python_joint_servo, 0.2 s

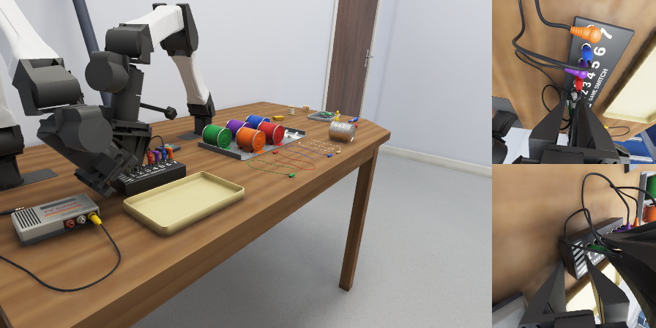R joints 10 4 131 36 53 14, 281 -148 29, 2 62 -79, 2 79 62, 39. L joints 62 37 70 61 83 -29, 266 -93 57, -2 -25 -97, 100 -3 -1, 24. Camera 878 -446 314, -59 72 -36, 77 64 3
right.servo_j([0.171, 0.075, 2.289, 0.622, 0.921, 0.248])
right.gripper.move(0.039)
left.servo_j([1.086, 0.639, 1.220, 1.068, 1.441, -0.502])
left.gripper.move(0.024)

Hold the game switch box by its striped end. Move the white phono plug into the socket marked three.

right.servo_j([0.171, 0.073, 2.292, 0.619, 0.921, 0.248])
right.gripper.move(0.038)
